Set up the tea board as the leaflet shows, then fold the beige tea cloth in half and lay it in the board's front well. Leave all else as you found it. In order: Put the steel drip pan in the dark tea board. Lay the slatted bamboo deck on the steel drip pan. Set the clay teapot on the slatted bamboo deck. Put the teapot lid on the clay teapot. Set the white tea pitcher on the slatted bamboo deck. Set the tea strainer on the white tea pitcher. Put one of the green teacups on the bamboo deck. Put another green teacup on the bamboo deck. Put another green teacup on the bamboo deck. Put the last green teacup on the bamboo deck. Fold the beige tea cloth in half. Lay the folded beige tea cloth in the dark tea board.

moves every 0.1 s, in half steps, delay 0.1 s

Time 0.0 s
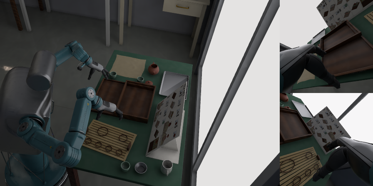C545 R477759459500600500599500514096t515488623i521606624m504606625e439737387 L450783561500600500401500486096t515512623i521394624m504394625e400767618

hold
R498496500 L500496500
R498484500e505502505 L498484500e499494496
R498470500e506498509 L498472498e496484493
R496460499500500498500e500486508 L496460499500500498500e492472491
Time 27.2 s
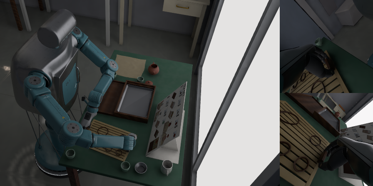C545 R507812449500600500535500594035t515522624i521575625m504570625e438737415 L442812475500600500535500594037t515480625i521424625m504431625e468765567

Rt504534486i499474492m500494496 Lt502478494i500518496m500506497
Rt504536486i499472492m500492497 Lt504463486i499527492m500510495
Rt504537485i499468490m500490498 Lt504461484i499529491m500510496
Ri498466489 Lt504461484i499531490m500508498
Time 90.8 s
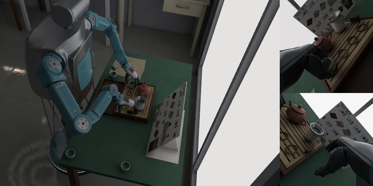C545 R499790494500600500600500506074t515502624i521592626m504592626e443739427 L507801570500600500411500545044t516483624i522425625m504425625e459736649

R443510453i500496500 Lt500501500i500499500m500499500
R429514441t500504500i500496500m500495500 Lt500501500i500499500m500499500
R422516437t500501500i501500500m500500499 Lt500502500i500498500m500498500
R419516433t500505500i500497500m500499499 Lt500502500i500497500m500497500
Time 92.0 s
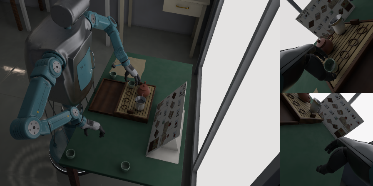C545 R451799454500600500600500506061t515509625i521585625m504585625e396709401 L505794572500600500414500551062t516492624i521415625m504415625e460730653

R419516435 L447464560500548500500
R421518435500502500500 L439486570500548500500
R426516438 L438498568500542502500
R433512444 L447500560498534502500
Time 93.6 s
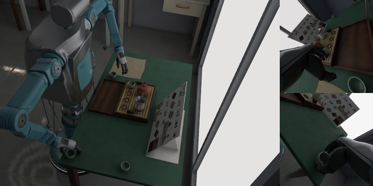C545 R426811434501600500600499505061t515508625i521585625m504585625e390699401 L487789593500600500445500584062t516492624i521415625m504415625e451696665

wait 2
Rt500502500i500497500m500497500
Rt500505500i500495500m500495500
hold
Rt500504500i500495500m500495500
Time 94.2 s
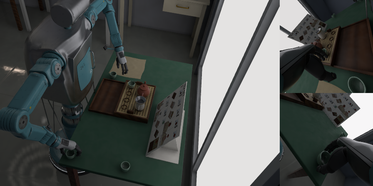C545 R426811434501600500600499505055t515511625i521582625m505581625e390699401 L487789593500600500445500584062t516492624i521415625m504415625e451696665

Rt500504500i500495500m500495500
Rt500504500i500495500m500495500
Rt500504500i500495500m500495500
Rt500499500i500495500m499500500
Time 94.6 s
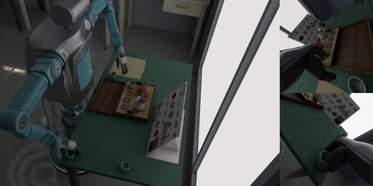C545 R426811434501600500600499505046t515514625i521575626m504576625e390699401 L487789593500600500445500584062t516492624i521415625m504415625e451696665

Rt500502500i500498500m499500500
Rt500508499i500497499m500498499
Rt501514498i500494499m500496499
Rt501514498i499492499
R500496500t501514498i499491498m500494499
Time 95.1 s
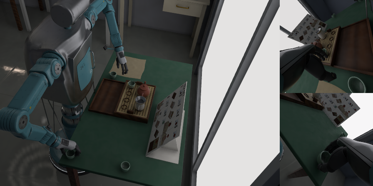C545 R426811434501600500600499505043t516516624i521575625m504576625e390699401 L487789593500600500445500584062t516492624i521415625m504415625e451696665

R502478502i499490498
R507460507
R533464530t500514498
R562478555
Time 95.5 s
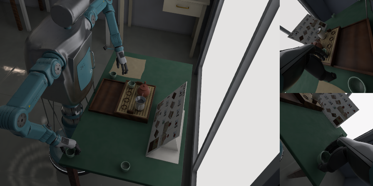C545 R427806435500600500600500505043t516516624i521574625m503575625e389695401 L487789593500600500445500584062t516492624i521415625m504415625e451696665

R577492568
R580502571
R579504574
R579500574
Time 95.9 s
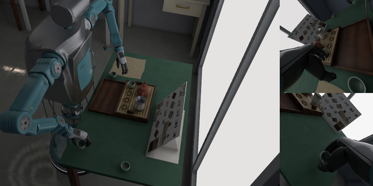C545 R444805450500600500600500505043t515516624i521574625m503575625e395709401 L487789593500600500445500584062t516492624i521415625m504415625e451696665

R577496576e556578515
R575490578
R573482579
R570478580
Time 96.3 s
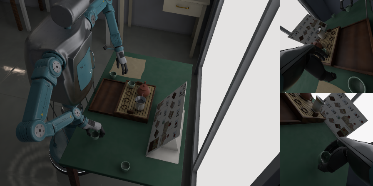C545 R462803468500600500600500505043t515516624i521574625m503575625e408726406 L487789593500600500445500584062t516492624i521415625m504415625e451696665

R568472580
R566470580500500500500
R562472583e587548556
R561474586
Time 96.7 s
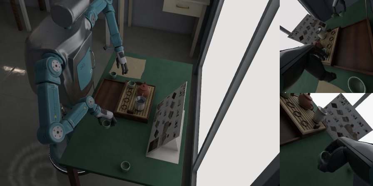C545 R475797483500600500600500505043t515516624i521574625m503575625e425738416 L487789593500600500445500584062t516492624i521415625m504415625e451696665

R557480588
R554486593
R550492596e571532587
R548496596e567524588
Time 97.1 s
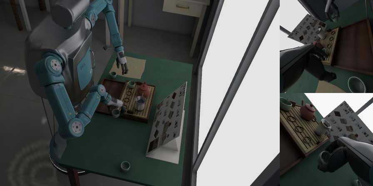C545 R488794506500600500600500505043t515516624i521574625m503575625e441747434 L487789593500600500445500584062t516492624i521415625m504415625e451696665

R543502591e554518585
R537506578
R523518550 L500500500
R511526524
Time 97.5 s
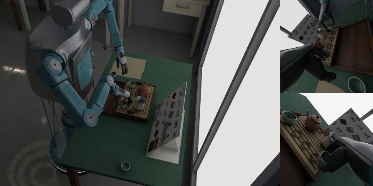C545 R496795522500600499600500505043t515516624i521574625m503575625e450750450 L487789593500600500445500584062t516492624i521415625m504415625e451696665

R504520507
hold
hold
hold
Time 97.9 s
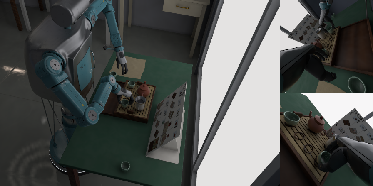C545 R497798523500600500600500505043t515516624i521574625m503575625e450751451 L487789593500600500445500584062t516492624i521415625m504415625e451696665

R498502498
R498504498
R496508501
R498510500
R500510500
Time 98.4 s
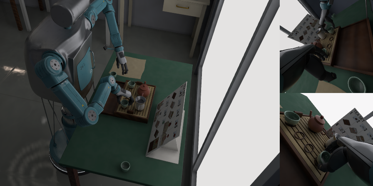C545 R496800523500600500600500505043t515516624i521574625m503575625e449752451 L487789593500600500445500584062t516492624i521415625m504415625e451696665

R502510500
R500510500
R500508500
R500508500500500502500
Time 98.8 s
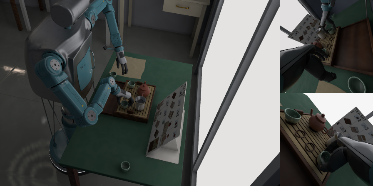C545 R496801523500600500600500505043t515516624i521574625m503575625e449752451 L487789593500600500445500584062t516492624i521415625m504415625e451696665

R500500500500500500500
R500498500500500500500
hold
hold
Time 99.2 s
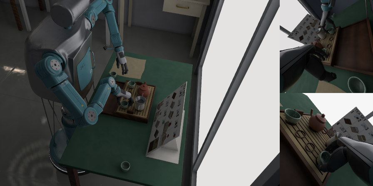C545 R496801523500600500600500505044t515516624i521574625m503575625e449752451 L487789593500600500445500584062t516492624i521415625m504415625e451697665

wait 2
Rt500509499i500495499m500497499
Rt500501500i500499500m500499500
Rt500499500i500501500m500501500
Rt500499500i500501500m500502500
Rt500499500i500502500m500502500
Rt500498500i500503500m500503500
Rt500493500i500508500m500507500
Ri500508500m501508500
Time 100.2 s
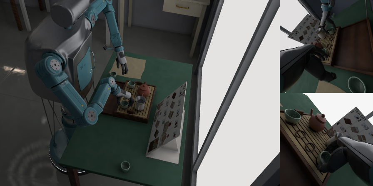C545 R496801523500600500600500505052t515512625i521579625m503579625e449752451 L487789593500600500445500584062t516492624i521415625m504415625e451696665

Rt500496500i500506500
hold
R500492498
R499472494
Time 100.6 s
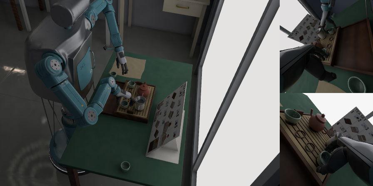C545 R496800523500600500600500505062t515508625i521585625m504585625e449752451 L487789593500600500445500584062t516492624i521415625m504415625e451696665

R502456479
R503456446500504502500
R505470415500508502500
R506490399500508500500e471470418
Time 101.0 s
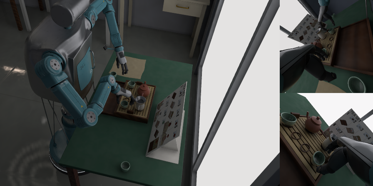C545 R497792512500600501600500503062t515508625i521585625m504585625e447748442 L487789593500600500445500584062t516492624i521415625m504415625e451696665

R506506392500506500500e464466416
R508510390500508500500e457466421
R508510390498508500500e452466428
R508510392498508500500e452462434
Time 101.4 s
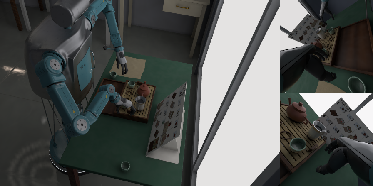C545 R498794489500600500600500497062t515508625i521585625m504585625e438741425 L487789593500600500445500584062t516492624i521415625m504415625e451696665

R506512392500508500500e451460441
R506512391500508500500e450458447
R508510390500508500500e454458454
R508510392500508500500e457460460
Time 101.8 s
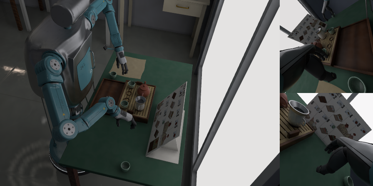C545 R500796465500600500600500491062t515508625i521585625m504585625e427732413 L487789593500600500445500584062t516492624i521415625m504415625e451696665

R506510392500508500500e463462467
R506510391500508500500e465462470
R508510390500508500500
R506510392500508500500
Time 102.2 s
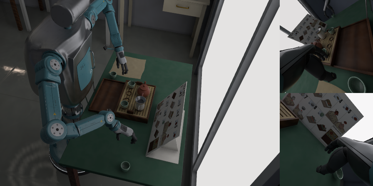C545 R501798444500600500599501486062t515508625i521585625m504585625e420724406 L487789593500600500445500584062t516492624i521415625m504415625e451696665

R507510394500508500500
R508512400500506500500
R506514419500506498500
R502522451
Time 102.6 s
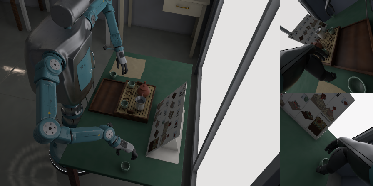C545 R502800423499600501598501481062t515508625i521585625m504585625e416720404 L487789593500600500445500584062t516492624i521415625m504415625e451696665

R501524477498502500500
R501516494
hold
hold
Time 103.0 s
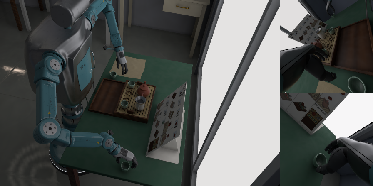C545 R502804418500600500598501480062t515508625i521585625m504585625e417721405 L487789593500600500445500584062t516492624i521415625m504415625e451696665

hold
R500516502
R500530502
R500534500
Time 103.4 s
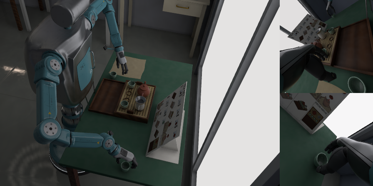C545 R502808418499600500598501480062t515508625i521585625m504585625e418723406 L487789593500600500445500584062t516492624i521415625m504415625e451696665

R500528502
R500516500500502498500
hold
hold
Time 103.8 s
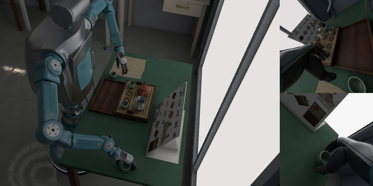C545 R502811418500600500598500479062t515508625i521585625m504585625e418726407 L487789593500600500445500584062t516492624i521415625m504415625e451696665

hold
Rt500503500i500497500m500497500
Rt500506500i500495500m500495500
Ri500495500m500495500
Rt500505500i500495500m500495500
Rt500504500i500495500m500495500
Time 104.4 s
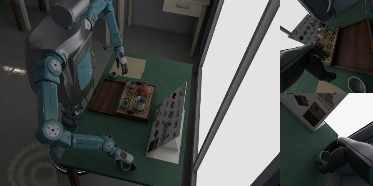C545 R502811418500600500598500479052t515513625i521580625m504580625e418726407 L487789593500600500445500584062t516492624i521415625m504415625e451696665

Rt500504500i500495500m500495500
Rt500504500i500495500m500495500
Rt500500499i500499500m499500500
Rt500505499i500497499m500499499
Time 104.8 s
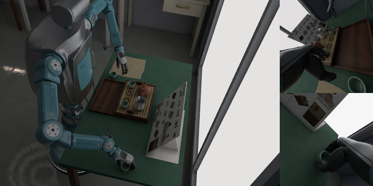C545 R502811418500600500598500479045t515515625i521575626m504576625e418726407 L487789593500600500445500584062t516492624i521415625m504415625e451696665

Rt500511499i500495499m500498499
R500498500t501514498i500492499m501496499
R500478500
R500452500t501513498i499491499m500494499
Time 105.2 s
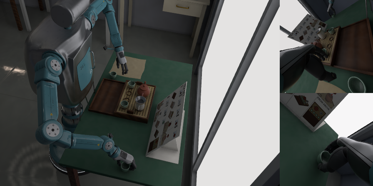C545 R502811418500600500598500479043t515517624i522575625m504576625e418725406 L487789593500600500445500584062t516492624i521415625m504415625e451696665

R500422500e490452480
R501402504
R499394516
R499400537
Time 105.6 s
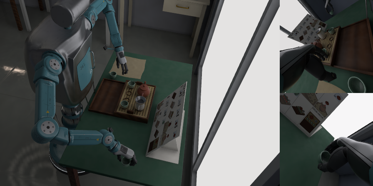C545 R503793419501600500598499479043t515517624i521575626m504576625e414714402 L487789593500600500445500584062t516492624i521415625m504415625e451696665

R499424564
R498450588
R499474604
R498492609
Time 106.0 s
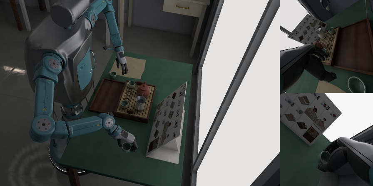C545 R502778434501600500598499479043t515517624i521575626m504576625e417715403 L487789593500600500445500584062t516492624i521415625m504415625e451696665

R498500611e554540526
R498500611e562540532
R498500611500498502500
R497502613
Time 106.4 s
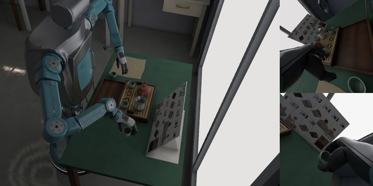C545 R502778458500600500598500479043t515517624i521575626m504576625e430724410 L487789593500600500445500584062t516492624i521415625m504415625e451696665

R496500611
R496500611e569544565
R496500611e568540574
R498500611e564538581
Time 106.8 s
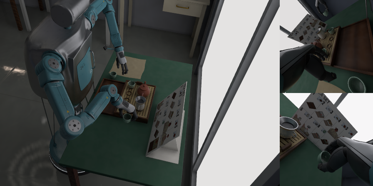C545 R501778482500600500598500479043t515517624i521575626m504576625e445734424 L487789593500600500445500584062t516492624i521415625m504415625e451696665

R498500611e559534588
R498500611e554530593
R496500611t499513498i500491498m501495499e549524598
R496500611e541520600
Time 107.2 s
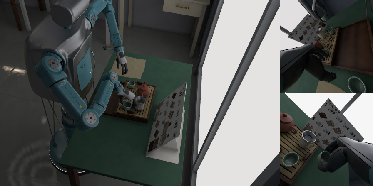C545 R501778509499600500598500479043t515517624i521575625m504576625e457740444 L487789593500600500445500584062t516492624i521415625m504415625e451697665

R498504611e533516601
R498512607e525512599
R497530593e510514586
R497548576e496516568
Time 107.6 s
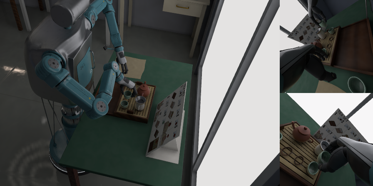C545 R500780529499600500598500479043t514517624i522574625m504576625e462743465 L487789593500600500445500584062t516492624i521415625m504415625e451696665

R498564549e487520544
R499572527t502513498e484520522
R500564510
R500544502
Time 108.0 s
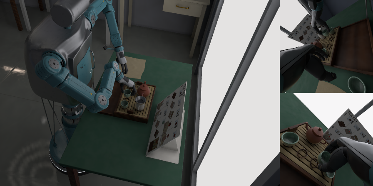C545 R500795539499600499598500479043t515517624i522574625m504576625e460747472 L487789593500600500445500584062t516492624i521415625m504415625e451697665

R500522500
hold
hold
hold
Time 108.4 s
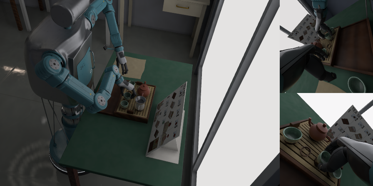C545 R500798539500600500598500480043t515517624i522574625m504576625e459748472 L487789593500600500445500584062t516492624i521415625m504415625e451696665

R498502500
R494506501
R494508501
R498508500
R500510500
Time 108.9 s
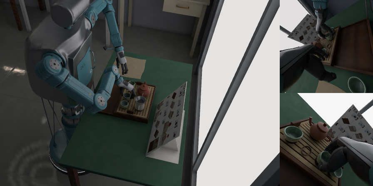C545 R500799539500600500598500480043t515517624i522574625m504576625e458749472 L487789593500600500445500584062t516492624i521415625m504415625e451696665

R500510500
R500510500
R500510500
R500508498
